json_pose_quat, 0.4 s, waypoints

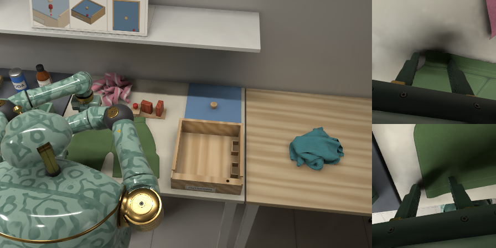R 343 174 15, 1 0 -100, 15 -99 0, 50. L 609 135 15, 0 0 -100, 15 -99 0, 50. Base. Camera -340 -425 1213, 64 10 -77, 18 -98 2
{"right": {"position": [0.343, 0.174, 0.015], "rotation": [0.002, 0.997, 0.073, 0.003], "gripper": 0.050}, "left": {"position": [0.609, 0.135, 0.015], "rotation": [0.002, -0.997, -0.074, 0.000], "gripper": 0.050}, "base": [0.000, 0.000, 0.000]}

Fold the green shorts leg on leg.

{"right": {"position": [0.343, 0.174, 0.011]}, "left": {"position": [0.609, 0.135, 0.014], "rotation": [0.007, -0.997, -0.073, -0.003]}, "base": [0.000, 0.000, -0.001]}
